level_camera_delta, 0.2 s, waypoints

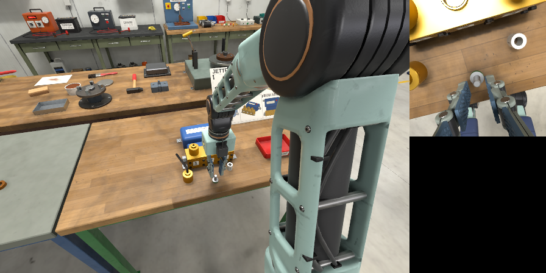R 43 542 431, 0 100 0, 97 0 25, 26. Base. Camera 1487, 0 65 76, 100 0 0

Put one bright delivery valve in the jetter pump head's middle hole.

R499510500500500500500 B500500500
